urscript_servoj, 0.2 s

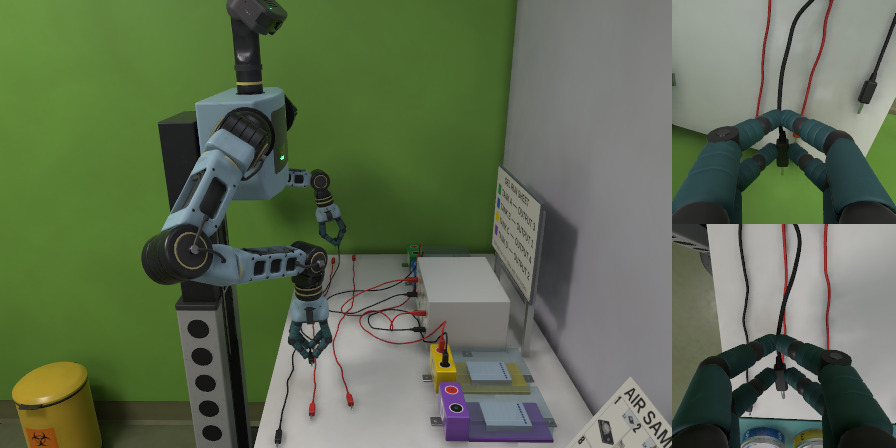R joints -34 57 -24 134 24 -76 45, 199 -248 98, 1 -1 -100, 99 11 1, 0, tips 19 -11 129, 19 -2 129, -19 7 130, -19 -15 130. L joints -52 17 29 123 38 -68 -5, 215 409 96, 22 -3 -97, -96 -18 -21, 0, tips 19 2 130, 19 -7 131, -19 -12 130, -19 10 131. Torso joints 857. Base. Camera 323 -1250 763, -6 94 -34, 100 5 -2
servoj([-0.5891, 0.9961, -0.4199, 2.3465, 0.4193, -1.3198, 0.7780]) # right
rq_move(255) # right
set_thumb([0.019, -0.011, 0.129]) # right
set_index([0.019, -0.002, 0.129]) # right
set_middle([-0.019, 0.007, 0.130]) # right
set_ring([-0.019, -0.015, 0.130]) # right
servoj([-0.9022, 0.2994, 0.5134, 2.1527, 0.6687, -1.1899, -0.0847]) # left
rq_move(255) # left
set_thumb([0.019, 0.002, 0.130]) # left
set_index([0.019, -0.007, 0.131]) # left
set_middle([-0.019, -0.012, 0.130]) # left
set_ring([-0.019, 0.010, 0.131]) # left
set_torso([0.857])
set_base([0.000, 0.000, 0.0000])

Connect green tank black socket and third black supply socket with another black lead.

servoj([-0.3508, 0.8589, -0.5824, 2.3265, 0.3858, -1.5055, 0.6212]) # right
rq_move(254) # right
set_thumb([0.019, 0.018, 0.110]) # right
set_index([0.019, -0.038, 0.091]) # right
set_middle([-0.019, -0.034, 0.092]) # right
set_ring([-0.019, 0.028, 0.096]) # right
servoj([-0.8464, 0.2257, 0.5263, 2.1273, 0.7351, -1.0556, -0.0830]) # left
set_thumb([0.019, -0.028, 0.106]) # left
set_index([0.019, 0.037, 0.090]) # left
set_middle([-0.019, 0.032, 0.093]) # left
set_ring([-0.019, -0.035, 0.092]) # left
set_base([0.000, 0.000, 0.0001])
